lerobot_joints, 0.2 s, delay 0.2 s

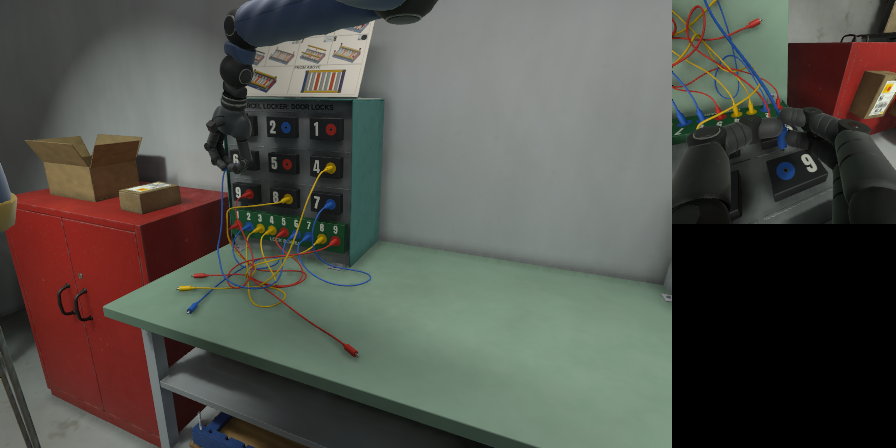R joints 88 23 -93 99 -65 -8 79, 799 104 277, 18 33 -93, 5 94 35, 0, tips 0 -14 159, 15 4 160, -15 12 161. Torso joints 852. Base. Camera -42 -608 464, 86 40 -31, 42 -91 1
{"j1.pos": 88.2, "j2.pos": 22.9, "j3.pos": -92.8, "j4.pos": 98.9, "j5.pos": -65.3, "j6.pos": -7.5, "j7.pos": 79.0, "grip.pos": 0, "thumb_x.pos": 0.0, "thumb_y.pos": -13.5, "thumb_z.pos": 159.1, "index_x.pos": 15.2, "index_y.pos": 3.7, "index_z.pos": 159.9, "middle_x.pos": -15.2, "middle_y.pos": 12.1, "middle_z.pos": 160.6, "t1.pos": 851.7, "forward.pos": 0.0, "left.pos": 0.0, "turn_left.pos": 0.0}

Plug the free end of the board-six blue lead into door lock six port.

{"j1.pos": 88.0, "j2.pos": 22.3, "j3.pos": -92.4, "j4.pos": 95.9, "j5.pos": -64.6, "j6.pos": -7.0, "j7.pos": 77.3, "grip.pos": 0, "thumb_x.pos": 0.0, "thumb_y.pos": -4.5, "thumb_z.pos": 153.7, "index_x.pos": 15.2, "index_y.pos": -2.8, "index_z.pos": 155.9, "middle_x.pos": -15.2, "middle_y.pos": 3.6, "middle_z.pos": 156.6, "t1.pos": 851.5, "forward.pos": 0.0, "left.pos": 0.1, "turn_left.pos": 0.0}
